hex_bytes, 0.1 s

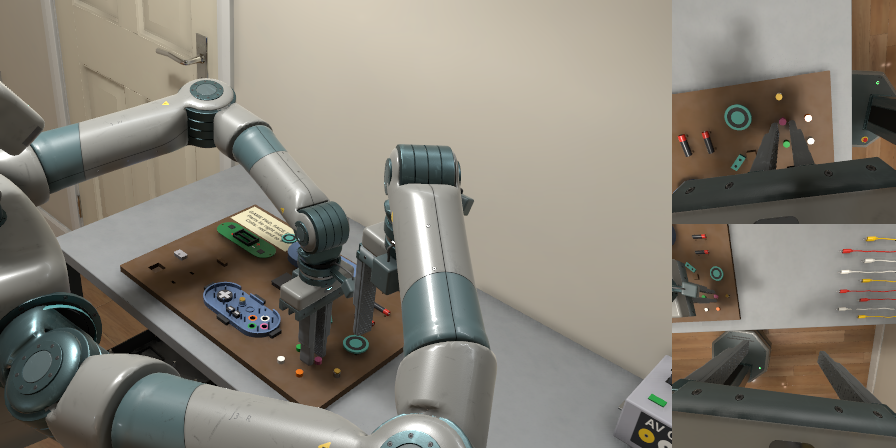R 120 667 746, 0 100 0, 59 0 -81, 128. L 20 916 1020, 0 100 0, -68 0 -73, 20. Base. Camera 945, 3 54 84, 100 -6 0

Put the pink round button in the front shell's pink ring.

800800800800800800000800800800800800800DEB800800800
